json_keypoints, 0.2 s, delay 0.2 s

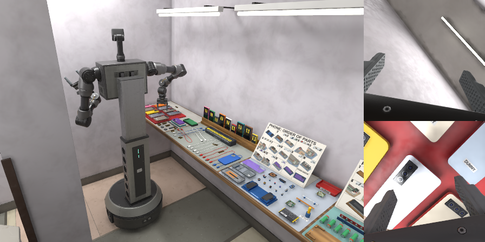R 265 -494 922, 0 0 -100, -58 -81 0, 85. L 319 329 1371, 6 55 83, -52 -70 50, 110. Base. Camera -1730 668 1790, 75 -53 -40, -57 -82 2
{"right": {"points": [265.6, -494.6, 1041.9, 296.2, -451.8, 921.9, 234.6, -537.2, 921.9]}, "left": {"points": [311.4, 263.3, 1270.5, 285.0, 284.0, 1402.8, 352.6, 374.4, 1338.3]}, "base": [0.0, 0.0, 0.000]}

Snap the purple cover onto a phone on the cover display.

{"right": {"points": [154.2, -518.7, 1041.5, 169.0, -467.4, 921.8, 139.3, -568.4, 921.1]}, "left": {"points": [311.1, 263.2, 1270.5, 284.9, 284.0, 1402.8, 352.4, 374.3, 1338.1]}}
